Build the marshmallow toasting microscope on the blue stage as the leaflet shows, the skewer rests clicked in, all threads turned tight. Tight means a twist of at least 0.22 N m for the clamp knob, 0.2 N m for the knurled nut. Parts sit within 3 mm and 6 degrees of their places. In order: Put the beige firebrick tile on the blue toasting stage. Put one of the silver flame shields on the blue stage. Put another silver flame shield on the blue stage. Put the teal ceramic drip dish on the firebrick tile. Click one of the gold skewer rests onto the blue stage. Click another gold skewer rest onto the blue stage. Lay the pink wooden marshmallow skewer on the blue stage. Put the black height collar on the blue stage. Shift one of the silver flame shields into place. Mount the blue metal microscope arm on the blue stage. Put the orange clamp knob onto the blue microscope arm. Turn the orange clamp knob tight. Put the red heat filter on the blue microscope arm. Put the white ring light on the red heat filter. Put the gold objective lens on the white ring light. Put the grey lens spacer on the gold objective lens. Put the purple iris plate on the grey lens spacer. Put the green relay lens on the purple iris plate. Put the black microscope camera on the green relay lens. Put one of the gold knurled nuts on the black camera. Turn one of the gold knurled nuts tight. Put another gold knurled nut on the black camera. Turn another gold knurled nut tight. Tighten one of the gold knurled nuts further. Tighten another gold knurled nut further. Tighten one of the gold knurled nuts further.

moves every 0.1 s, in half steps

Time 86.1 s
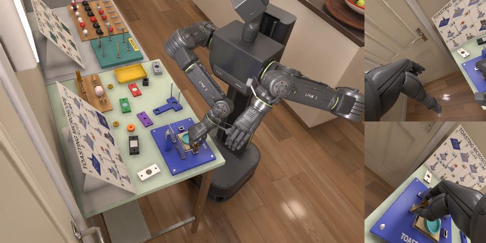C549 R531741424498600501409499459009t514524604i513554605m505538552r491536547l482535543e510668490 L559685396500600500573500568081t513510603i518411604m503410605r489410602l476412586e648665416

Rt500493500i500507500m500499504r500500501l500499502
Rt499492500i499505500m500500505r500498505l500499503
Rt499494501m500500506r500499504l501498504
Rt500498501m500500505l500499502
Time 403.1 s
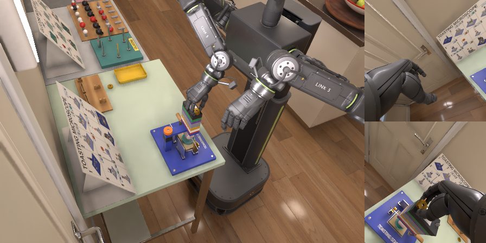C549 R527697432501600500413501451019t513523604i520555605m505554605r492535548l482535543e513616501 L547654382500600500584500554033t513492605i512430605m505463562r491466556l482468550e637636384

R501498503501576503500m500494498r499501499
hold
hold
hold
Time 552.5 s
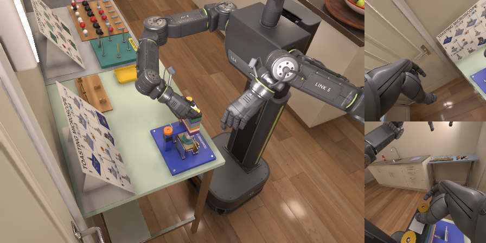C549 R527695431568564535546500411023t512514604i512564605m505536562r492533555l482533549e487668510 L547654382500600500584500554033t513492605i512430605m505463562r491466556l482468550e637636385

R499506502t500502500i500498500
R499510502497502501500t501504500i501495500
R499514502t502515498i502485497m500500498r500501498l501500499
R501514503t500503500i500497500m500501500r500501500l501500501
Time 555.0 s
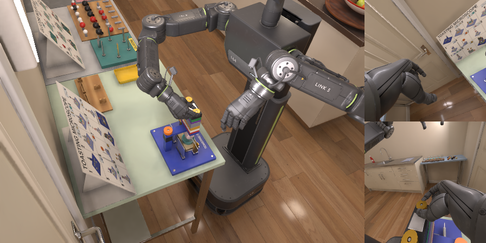C549 R526698431573565524531501405010t514523604i516555606m506536556r492533551l482533546e485670516 L547654382500600500584500554033t513492605i512430605m505463562r491466556l482468550e637636385

R501500510498552499500t503529487i503470485m500500497r499500498l500500498
R502500508497550501500t503531486i503467482r499500498
R503500507498536499500t504531486m500501498r500501498l500501499
R501500506l500501499
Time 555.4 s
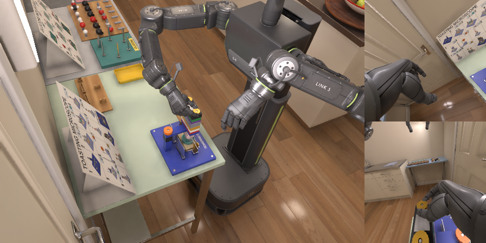C549 R526698432576565506508500400010t513524604i513555605m506537553r492534548l482534544e483666526 L547654382500600500584500554033t513492605i512430605m505463562r491466556l482468550e638635384

Ri506468483m500501499r500501499
R501500503500504500500
hold
hold
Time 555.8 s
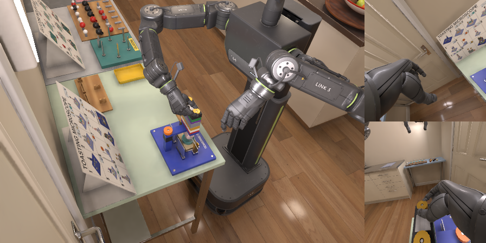C549 R526698432576565504506500400010t513524604i513555605m506538553r492534548l482534543e482666527 L547654382500600500584500554033t513492605i512430605m505463562r491466556l482468550e638635384

R502500504500510500500
R501500506498520499500t506531485r500501499l500501499
R501500506498528499500
R503500507498530499500
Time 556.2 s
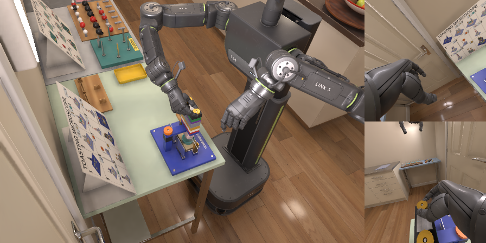C549 R526698432577564497496500400010t513524604i513555605m506538553r492535547l482535543e482665530 L547654382500600500584500554033t513492605i512430605m505463562r491466556l482468550e637635384

R501500506500522500500
R502500504500514500500
hold
R498498503
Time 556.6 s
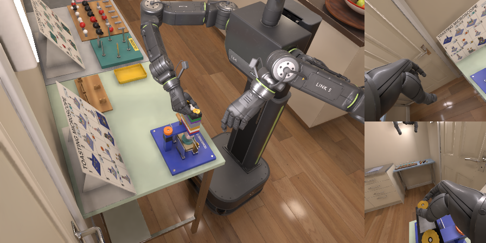C549 R527698432576564491488500401010t515524604i513554605m506538553r492535547l482535542e482662532 L547654381500600500584500554033t513492605i512430605m505463562r491466556l482468550e638635384

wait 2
Rt503525491i504476490r500501500
Rt501509498i501491498
Rt500499500i499500500r500499500
Rt500499500i499501500r500499500
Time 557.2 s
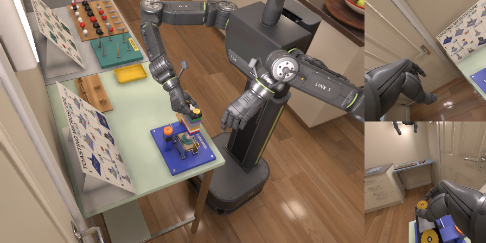C549 R527698432576564490488500401013t515521604i513556606m506538553r492535547l482535542e482662532 L547654381500600500584500554033t513492605i512430605m505463562r491466556l482468550e637635384

Rt500499499i500501499
Rt500499499i500501499
Rt500495500i500505500m500500501r500500501l500500501
Rt499494500i500506500m500499505r500499503l500499503
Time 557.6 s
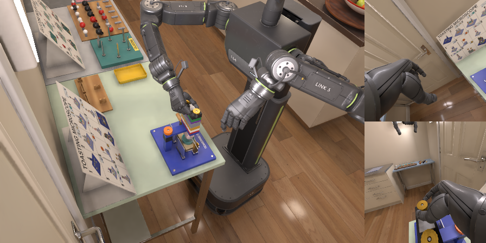C549 R526698432576564490488500401018t515518604i513560605m506538553r492535548l482535543e482662532 L547654382500600500584500554033t513492605i512430605m505463562r491466556l482467550e637635384

Rt499496501i500504500m500498506r499501504l501497504
Rt499499501m500499506r500499505l500499503
R501500503499498502500m500500505
R500500500499484502500t499501500r500499503l500500501
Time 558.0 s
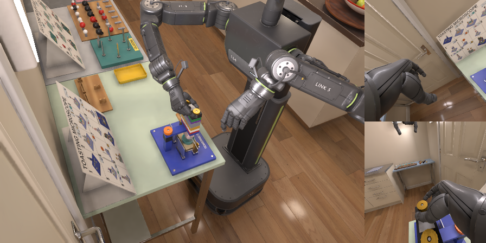C549 R526698432576564491488500401021t514516605i513563605m506536561r492534553l482534547e482662532 L547654382500600500584500554033t513492605i512430605m505463562r491466556l482467550e637635384

R499500497500470500500l500500501e503526469
R499500497500458500500r500500502l500500501
R499498494500452500500l500500501
R500498496500450500500t497501500l501500501
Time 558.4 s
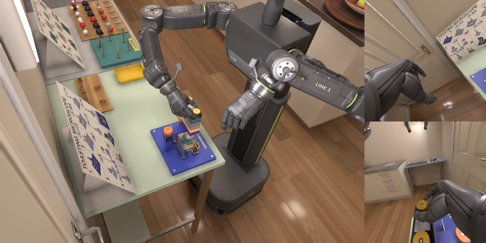C549 R526698432576565508510500400021t515516604i513563605m506536562r492534555l482533548e482666527 L547654381500600500584500554033t513492605i512430605m505463562r491466556l482467550e637636385

R502498497500448500500t496500500l501499502
R504498498500448500500
R504498498498450499500t496500500
R503498499498464499500l500500501
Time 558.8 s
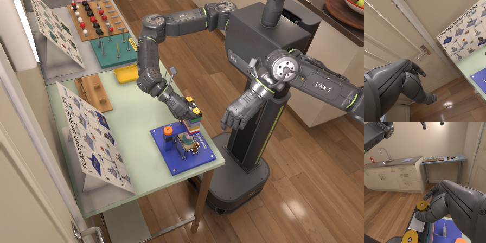C549 R526698431571564528537500407020t514517605i513563605m506536562r492534555l482532550e485670516 L547654382500600500584500554033t513492605i512430605m505463562r491466556l482468550e637636385

Rt496499500
R501500503
hold
hold
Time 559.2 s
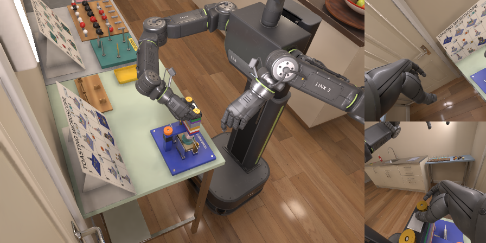C549 R526698431569564532542500409020t513517605i513563605m506536562r492534555l482532550e487670512 L547654382500600500584500554033t513492605i512430605m505463562r491466556l482467550e637636385

Rt496499500
Rt498502500i500498500
R501502503t499505500i500496500
R501504503502502501500
R501504506502512501500t499505500i500496501
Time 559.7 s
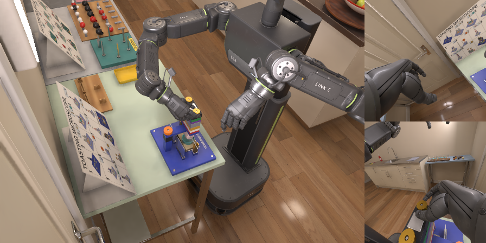C549 R526698431569564532542500409015t514520605i513559605m506536562r492534555l482532550e487670512 L547654382500600500584500554033t513492605i512430605m505463562r491466556l482467550e637636385

R501502506500522500500t499505500i500497501
R500502507500532500500t498505500i500495500e484492544
R500502507500536500500t498500500i500493500
R500502507500528500500t498508498i501491498
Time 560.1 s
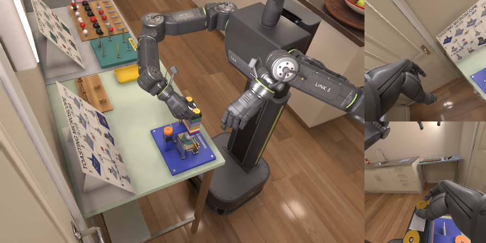C549 R526698431573564521527501404012t515521605i513556606m506536562r492534555l482532550e485669518 L547654382500600500584500554033t513492605i512430605m505463562r491466556l482467550e637636385

Rt499521493i503479492m500500498r500500498l500500498
Rt502533485i506469484m500500497l501500498
Rt502534483i506467482r500500497l501500498
Rt502534483i507467482m500500497l501500498
Rt502534484r500500498
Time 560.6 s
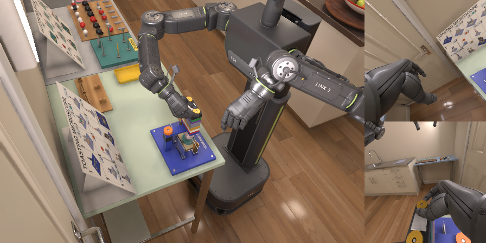C549 R526698432574564518523501403009t515524604i513555605m506537558r492534552l483533547e484669521 L547654382500600500584500554033t513492605i512430605m505463562r491466556l482468550e637636385

Rm500500497r500500498l500500498
R501500506499512502500r500500498l500500498
R501500506499522502500
R500500507500530500500m500500498r500500498l500501498
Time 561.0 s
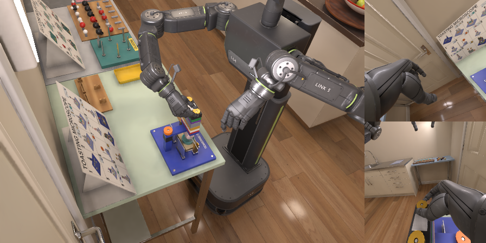C549 R526698432575565513517500401009t515524604i513555605m506537556r492533550l483533545e483668522 L547654382500600500584500554033t513492605i512430605m505463562r491466556l482467550e637636385

R500500507500532500500
R501500506498526499500
Rm500501498r499501499l500501499
hold
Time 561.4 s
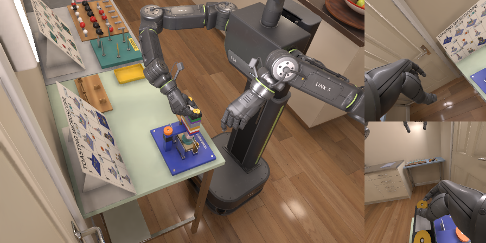C549 R526698432576564503504500400009t514524604i513555605m506537553r492534548l482534544e482667527 L547654382500600500584500554033t513492605i512430605m505463562r491466556l482468550e637636385

R501502503
hold
Rr500501499l500501499
R501502503500502500500
R500502504500512500500
R501502506500522500500
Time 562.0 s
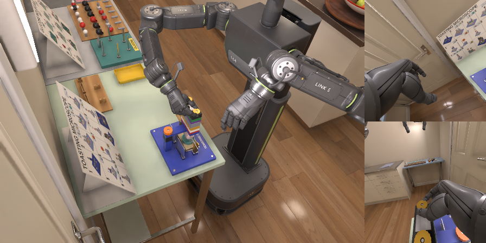C549 R526698432576564502503500400010t514524604i513555605m506538553r491535547l482535543e482666528 L547654382500600500584500554033t513492605i512430605m505463562r491466556l482468550e637636385

R500502507500532500500e496468528
R500500507500534500500
R501500506500526500500
hold
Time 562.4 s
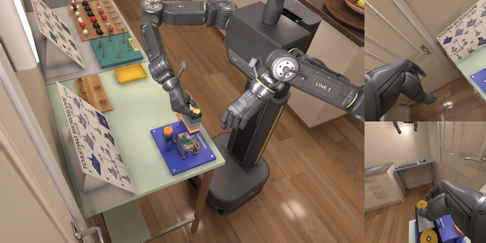C549 R526698432576565491487501401009t513524604i513555605m506538553r491535547l482535543e482661532 L547654382500600500584500554033t513492605i512430605m505463562r491466556l482468550e637635384

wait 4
Rt503518494i503482494
Rt501500500i500499500
Rt500499500i500501500
Rt499498500i499501500
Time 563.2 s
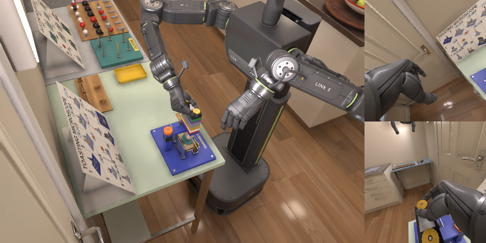C549 R526698432576564489485501401012t514523604i513557606m506538553r491535547l482535543e482660533 L547654382500600500584500554033t513492605i512430605m505463562r491466556l482468550e637635384

Rt499498500i500501500
Rt499497500i500502500
Rt499492500i500507499m500499504r500499503l500499503
Rt498491500i500505499m500499506
Rm500499506r500499506l501498505
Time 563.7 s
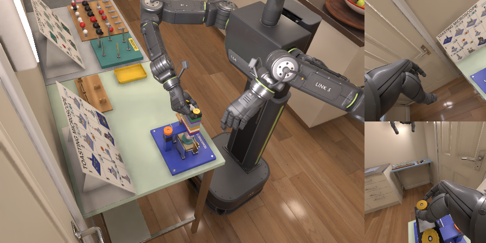C549 R526698432576564488484501401018t515519604i513563605m506536556r492534549l482534545e482660533 L547654381500600500584500554033t513492605i512430605m505463562r491466556l482468550e638635384

Rt497492500m499500505l500499503
R501500503499494502500t497494500m499500504l500500502
R499498502499482502500t498499500r500500502l500500501
R500498500500472500500r500500502l500500501
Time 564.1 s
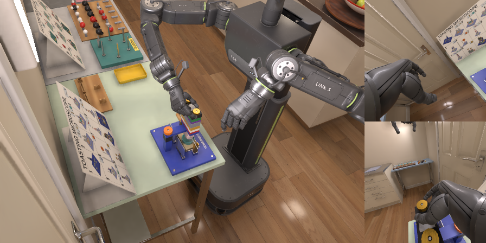C549 R526698432575565490487500401025t513512604i513563605m505536562r492534554l482534548e482661532 L547654382500600500584500554033t513492605i512430605m505463562r491466556l482468550e638635384

R501498498498468499500t498502500l500500501
R500498500i500499500
R499498502498498499500t497503500l501500501
R500498504500518500500t497504500
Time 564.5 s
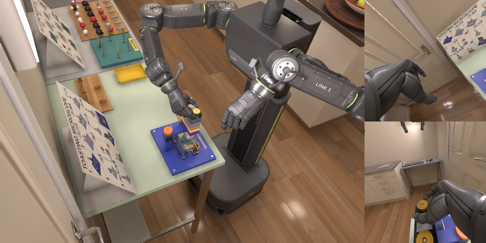C549 R527698432576565500500500400025t514512604i513563605m505536562r492534555l482533549e482666529 L547654381500600500584500554033t513492605i512430605m505463562r491466556l482468550e638635384

R498500506500530500500t496505500e497464527
R498500506500528500500t496506500l500499501
hold
R501498503t496505500
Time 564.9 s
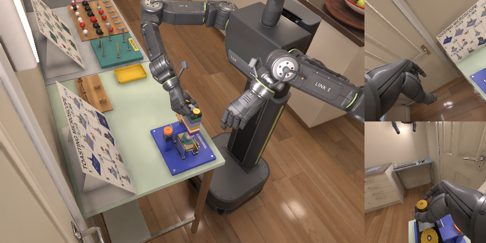C549 R526698432576565489486501401022t513515605i513563605m505536562r492534555l482533550e482661533 L547654382500600500584500554033t513492605i512430605m505463562r491466556l482468550e637636385

hold
hold
Rt497504499
hold
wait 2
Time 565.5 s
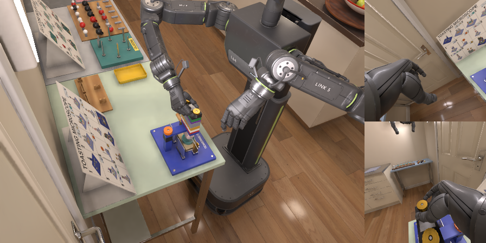C549 R526698432576564489485501401021t512516605i513563605m505536562r492534555l482532550e482660533 L547654382500600500584500554033t513492605i512430605m505463562r491466556l482468550e637636385

R500500500499492502500
R499500497499478502500t497504498
R499500497499466502500
R498500496500456500500
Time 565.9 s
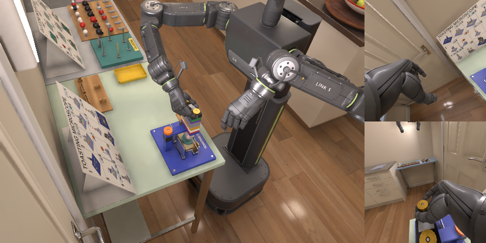C549 R527698432576565497496501400021t514516604i513563605m505536562r492534555l482532550e482663531 L547654382500600500584500554033t513492605i512430605m505463562r491466556l482467550e637636385

R498500496498452499500t496505499
R496498495498452499500
R500500496498450499500t495502500
R504500498498450499500e519518432
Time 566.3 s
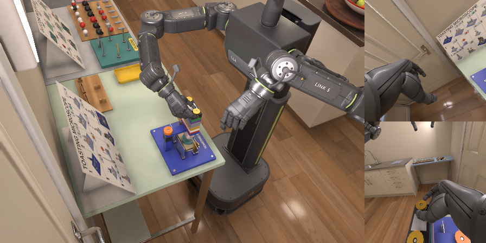C549 R526698431574565517522501402017t514520604i513563605m505536562r492534555l482532550e483669522 L547654382500600500584500554033t513492605i512430605m505463562r491466556l482467550e637636385

R506500499498450499500t495499500
R504500498500450500500t494498500
R504500498500458500500t494497500
Rt494496500
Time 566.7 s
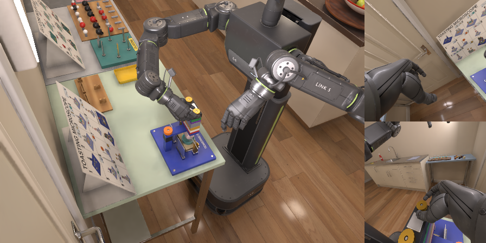C549 R526698431568564535545501411017t513519604i513563605m505536562r492534555l482532550e487670511 L547654381500600500584500554033t513492605i512430605m505463562r491466556l482467550e637635385

hold
Rt494496500
hold
Rt494495501
hold
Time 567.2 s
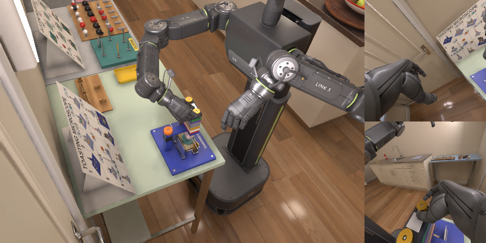C549 R526698431567565537548501412018t513518604i513563605m505536562r492534555l482532550e488671509 L547654382500600500584500554033t513492605i512430605m505463562r491466556l482467550e637635385

R500502504t498503501i499496501
R500504507498498499500t500504500i500496500
R500504507498506499500t500505500i500495500
R502504508498518499500t499506500i500494500
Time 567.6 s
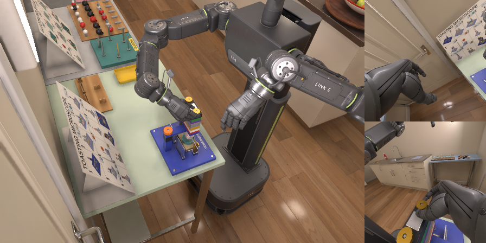C549 R526698431567564536547500412013t515522605i513559605m505536562r492534555l482532550e488671509 L547654382500600500584500554033t513492605i512430605m505463562r491466556l482468550e637635385

R502502508498530499500e482500548
R501502510498538499500t498503500i500500499
R501502510498542499500t499513496i502486496m500500499r500500499l500501499
R501502510498542499500t500525490i504474490m500500498r500500497l501500498
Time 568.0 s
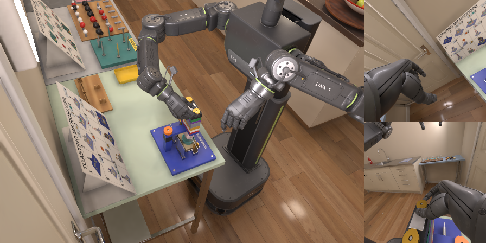C549 R526698432573565522529500404010t515524605i513557605m505536561r492534555l482533550e485670517 L547654382500600500584500554033t513492605i512430605m505463562r491466556l482468550e637636384

R502502508498536499500t502533483i506465483m500500497l501500498
Rl501500498
Rm500500497r500500498l501500498
Rr500500498l500500498
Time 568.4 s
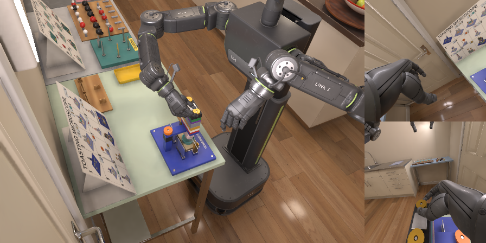C549 R526698432576564512517499401008t515526604i513557605m505536558r492534552l483533547e483670524 L547654382500600500584500554033t513492605i512430605m505463562r491466556l482467550e637636384

R505500503500502500500t502531485m500500497r500500498l500500498
hold
Rt503531485m501500497r500500498l500500498
R505502503
R505502503500506500500e498494506
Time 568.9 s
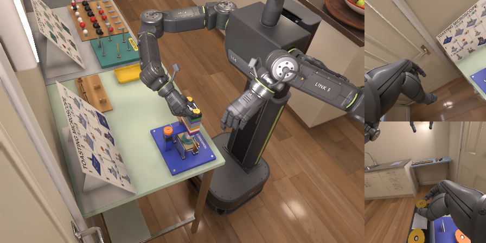C549 R526698432576564512516499401008t514526604i513557605m506536554r492533549l482533544e483670524 L547654382500600500584500554033t513492605i512430605m505463562r491466556l482467550e637636384

R505502503500518500500m500501499r500501498l500501499e495488518
R506502506500528500500
R505502508500534500500
R507502507500538500500
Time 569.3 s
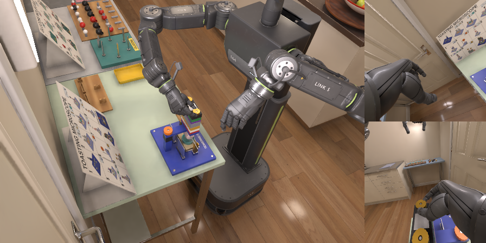C549 R525698432577564501502500400008t514526604i513556605m506537553r492534548l482534544e482667528 L547654382500600500584500554033t513492605i512430605m505463562r491466556l482468550e637636384

R507504507500538500500
R508504505500532500500
R507504504500522500500t505531485m500501499r500501499l500501499
R508502503
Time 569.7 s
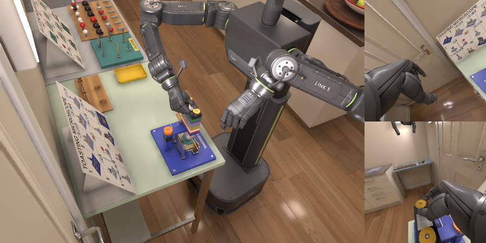C549 R525698432576564489486500401008t513526604i513556605m506538553r492535547l482534543e482662533 L547654382500600500584500554033t513492605i512430605m505463562r491466556l482468550e637636384

hold
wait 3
Rt503517495i503481494
Rt501500500i500499500
Rt500499500i500501500
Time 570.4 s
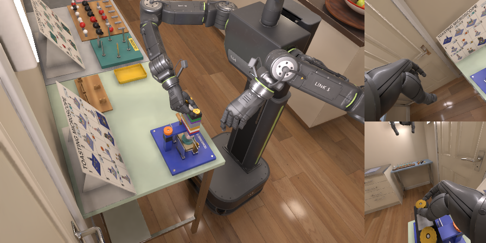C549 R525698433576564488485500401010t513525604i514557606m506538552r492535547l482535543e482662534 L547654382500600500584500554033t513492605i512430605m505463562r491466556l482468550e637636384

Rt499499500i499501500
Rt499498500i500501500
R504502500t499498500i500502500
Rt499491500i500506499m500499504r500499503l500499503
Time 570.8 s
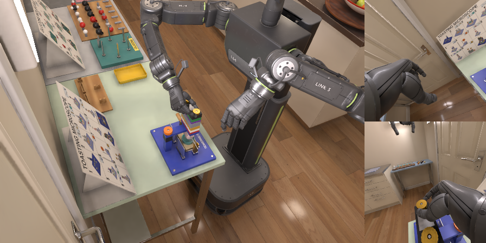C549 R526698432576564488484500401013t514523604i513560606m506538552r492535547l482535543e482661534 L547654382500600500584500554033t513492605i512430605m505463562r491466556l482467550e637636384

Rt498490500i500505499m500499505
Rt498490501i500501500m500500505r500499506l501499505
Rt497491501m500500505
R502500504500492500500t496493501m500500504r500499503l500500502
